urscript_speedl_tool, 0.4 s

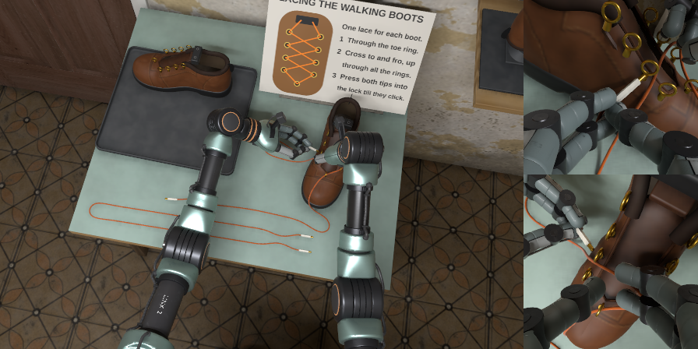R 184 1257 538, -14 94 32, 97 6 25, 7, tips 0 -13 145, 12 12 146, -12 12 146. L 122 1304 586, 85 52 -4, 9 -21 -97, 0, tips 0 4 146, 12 -4 148, -12 0 147. Base. Camera 2144, 1 93 36, 100 -1 0

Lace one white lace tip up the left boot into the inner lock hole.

speedl(in_tool([0.002, -0.002, 0.005, -0.03, 0.01, 0.02]), a=5) # right
rq_move(241) # right
set_thumb([0.000, 0.000, 0.000]) # right
set_index([0.000, 0.000, 0.000]) # right
set_middle([0.000, 0.000, 0.000]) # right
speedl(in_tool([0.024, 0.026, 0.017, -0.01, -0.01, -0.01]), a=5) # left
rq_move(254) # left
set_thumb([0.000, 0.000, 0.000]) # left
set_index([0.000, 0.000, 0.000]) # left
set_middle([0.000, 0.000, 0.000]) # left
set_base([0.000, 0.000, 0.000])
